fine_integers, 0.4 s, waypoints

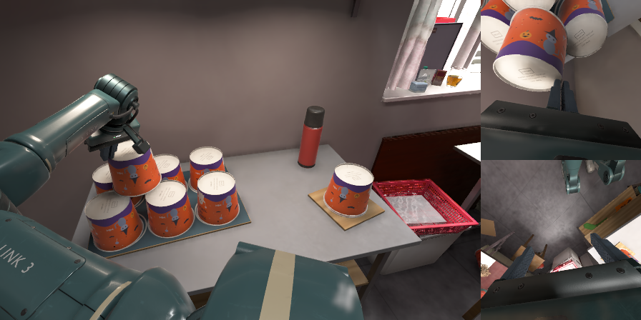R 317 -270 1005, 0 0 -100, 0 100 0, 110. L 425 677 905, 15 52 -84, -90 42 10, 4. Base. Camera 7 215 1259, 79 23 -57, 28 -96 0
31690,-26965,100533,-9,31414,23,11000,42546,67724,90463,-14100,22723,5258,419,0,0,0

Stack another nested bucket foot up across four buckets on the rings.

31734,-26921,100547,-8,31417,13,11000,43690,65147,93656,-14075,22835,5216,719,-33,20,-3
